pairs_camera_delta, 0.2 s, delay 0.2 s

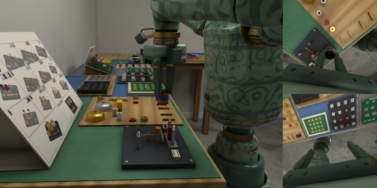R 92 -342 1093, -1 96 27, -6 -27 96, 110. L 60 -11 605, -2 96 27, 81 -15 57, 29. Base. Camera 266, 1 -96 -27

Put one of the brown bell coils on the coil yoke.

R: position x=+0 y=+0 z=+0 rotation rx=+0.1 ry=+0.0 rz=+0.0 | L: position x=+11 y=+22 z=-80 rotation rx=-0.2 ry=+1.9 rz=+0.1 grip=-5 | base forward=+0 left=+0 turn_left=+0.0
